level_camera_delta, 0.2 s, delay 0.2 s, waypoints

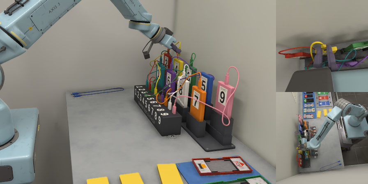R 162 187 1143, 79 58 22, 26 1 -96, 11. Base. Camera 1212, 1 31 95, 100 -3 0

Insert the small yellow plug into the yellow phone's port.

R500506500500500500489 B500500500
